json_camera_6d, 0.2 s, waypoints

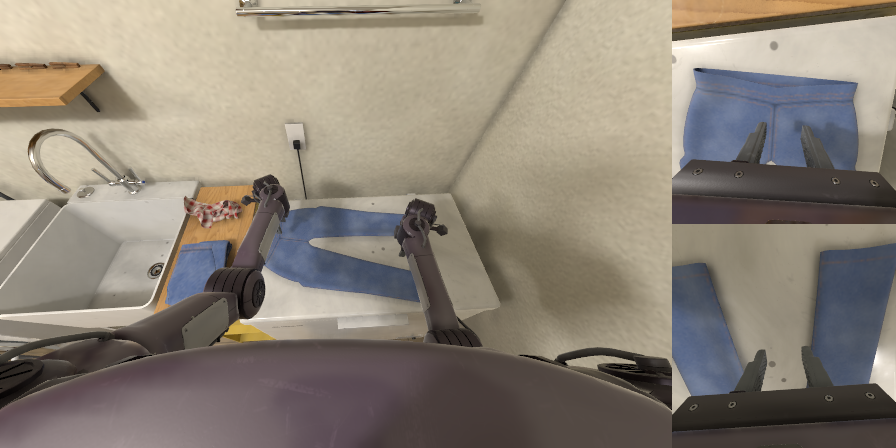R 237 84 804, 0 56 83, -13 82 -55, 44. L -211 5 858, 0 56 83, 13 -82 55, 44. Base. Head 0 56. Camera 1644, 0 -56 -83
{"right": {"position": [0.237, 0.084, 0.804], "rotation": [0.992, 0.105, -0.070, -0.126, 0.822, -0.555], "gripper": 0.044}, "left": {"position": [-0.211, 0.005, 0.858], "rotation": [-0.992, -0.107, 0.070, 0.128, -0.822, 0.555], "gripper": 0.044}, "base": [0.000, 0.000, 0.000], "head": [0.000, 0.978]}

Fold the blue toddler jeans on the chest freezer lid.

{"right": {"position": [0.252, 0.059, 0.824], "rotation": [0.992, 0.104, -0.071, -0.126, 0.824, -0.552], "gripper": 0.044}, "left": {"position": [-0.210, -0.001, 0.865], "rotation": [-0.992, -0.106, 0.070, 0.127, -0.823, 0.554], "gripper": 0.044}, "base": [0.000, 0.000, 0.000], "head": [0.000, 0.978]}
